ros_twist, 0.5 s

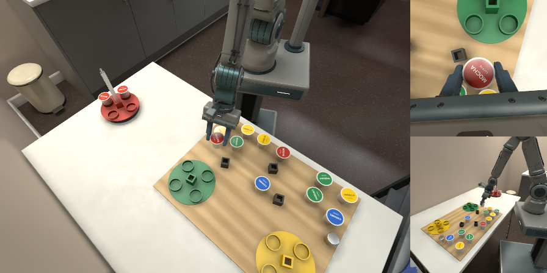R 471 -76 109, 37 -5 -93, -15 -99 -1, 49. Base. Camera 862 5 743, -52 -16 -84, -26 97 -3

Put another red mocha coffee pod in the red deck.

twist: {linear: {x: -0.057, y: -0.237, z: -0.010}, angular: {x: 0.00, y: 0.01, z: -0.53}}
gripper: {position: 0.046}
cmd_vel: {linear: {x: 0.000, y: 0.000}, angular: {z: 0.000}}
